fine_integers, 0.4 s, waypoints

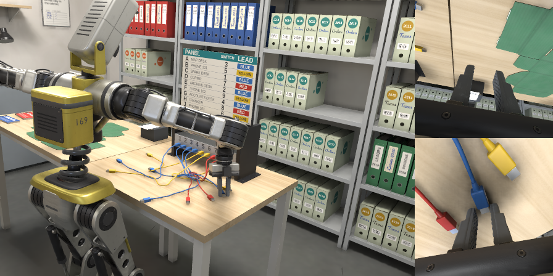R 363 -386 18, -14 -15 -98, 72 -69 0, 20. L 379 379 185, 49 -9 -87, 18 98 0, 29. Base. Camera -805 -940 647, 84 46 -30, 50 -86 7
36277,-38577,1821,27971,11957,-2909,1979,37899,37854,18487,2338,26095,-630,2879,0,0,0

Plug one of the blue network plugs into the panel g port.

36854,-37963,7739,27963,11976,-2908,2579,37878,37858,18498,2338,26095,-629,2879,-4,-2,-1
